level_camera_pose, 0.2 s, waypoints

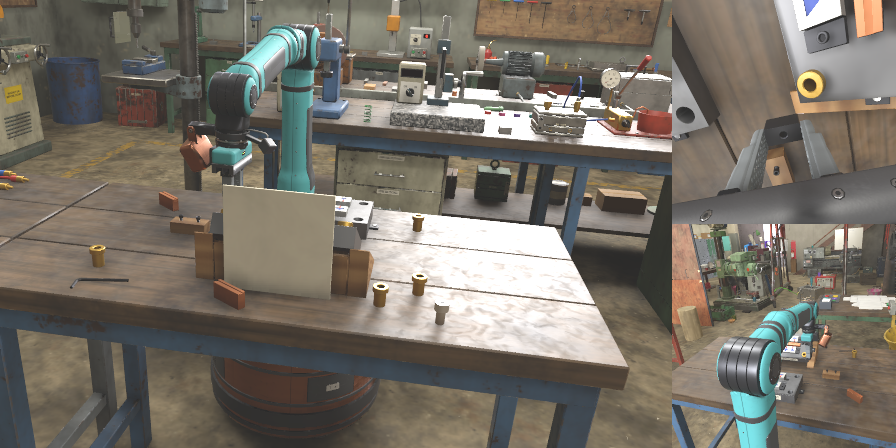R -198 425 1195, -1 100 -1, -20 -1 -98, 35. Base. Camera 524, 2 36 93, 100 -5 0
R451606549499600499480499402035 B500500500

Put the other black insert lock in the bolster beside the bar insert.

R463605566500600500483500402025
